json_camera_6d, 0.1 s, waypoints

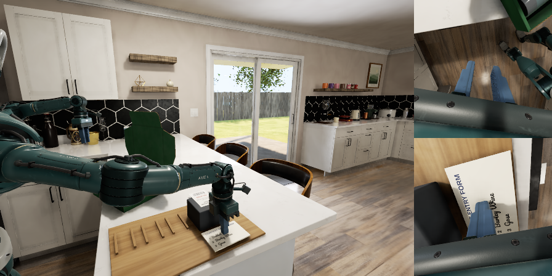R 60 310 649, 7 97 22, 48 16 -86, 0. L -658 13 1039, 8 99 15, 6 14 -99, 28. Base. Camera 466, -1 -98 -20
{"right": {"position": [0.060, 0.310, 0.649], "rotation": [0.872, -0.168, 0.459, 0.484, 0.162, -0.860], "gripper": 0.000}, "left": {"position": [-0.658, 0.013, 1.039], "rotation": [0.995, -0.088, 0.047, 0.060, 0.143, -0.988], "gripper": 0.028}, "base": [0.000, 0.000, 0.000]}

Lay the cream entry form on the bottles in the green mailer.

{"right": {"position": [0.062, 0.313, 0.644], "rotation": [0.868, -0.168, 0.467, 0.491, 0.157, -0.857], "gripper": 0.000}, "left": {"position": [-0.658, 0.013, 1.039], "rotation": [0.995, -0.087, 0.047, 0.060, 0.143, -0.988], "gripper": 0.028}, "base": [0.000, 0.000, 0.000]}
